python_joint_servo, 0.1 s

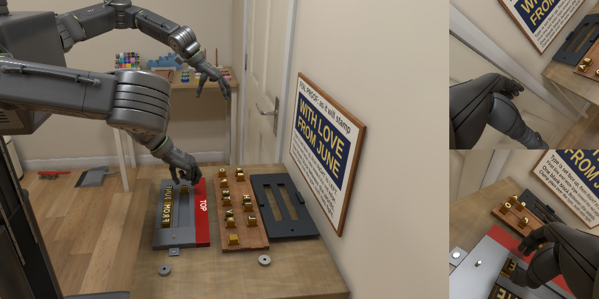R joints 86 14 -123 114 34 -77 124, 430 -1 51, 0 3 -100, 100 -7 0, 32, tips 12 17 104, 20 62 106, 6 61 106, -8 34 55, -18 33 49. L joints 113 66 -122 113 70 -45 42, 529 265 213, 0 0 -100, -97 26 0, 81, tips 13 10 103, 18 -89 104, 3 -90 105, -11 -90 102, -24 -88 86. Torso joints 856. Base. Camera 462 -766 555, 9 88 -47, 99 -11 0
right.servo_j([1.499, 0.246, -2.152, 1.986, 0.598, -1.341, 2.167])
right.gripper.move(0.032)
right.move_thumb(0.012, 0.017, 0.104)
right.move_index(0.020, 0.062, 0.106)
right.move_middle(0.006, 0.061, 0.106)
right.move_ring(-0.008, 0.034, 0.055)
right.move_little(-0.018, 0.033, 0.049)
left.servo_j([1.968, 1.144, -2.134, 1.978, 1.214, -0.792, 0.737])
left.gripper.move(0.081)
left.move_thumb(0.013, 0.010, 0.103)
left.move_index(0.018, -0.089, 0.104)
left.move_middle(0.003, -0.090, 0.105)
left.move_ring(-0.011, -0.090, 0.102)
left.move_little(-0.024, -0.088, 0.086)
torso.move(0.856)
base.move(0.000, 0.000, 0.000)

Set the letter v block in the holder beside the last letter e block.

right.servo_j([1.552, 0.362, -2.174, 1.976, 0.598, -1.229, 2.065])
right.move_ring(-0.008, 0.034, 0.056)
right.move_little(-0.018, 0.033, 0.050)
left.servo_j([1.967, 1.142, -2.134, 1.978, 1.213, -0.792, 0.739])
